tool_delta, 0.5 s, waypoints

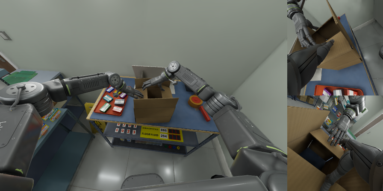R 66 472 477, -13 99 -1, -99 -13 -6, 81, tips 14 -32 88, 18 110 90, 3 110 91, -11 111 88, -26 106 69. L -87 496 414, -11 99 -3, -95 -12 -29, 24, tips 47 -88 62, 23 -121 81, 3 -128 86, -15 -121 82, -33 -102 73. Base. Head -5 47. Camera 1563, 0 74 68, 100 0 0

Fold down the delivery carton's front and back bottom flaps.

R500503542514500500500t498501502i500500500m500500500r500500500l500500500 L509559415498501493501t500500500i500500500m501498498r501500500l500499498 B500500500
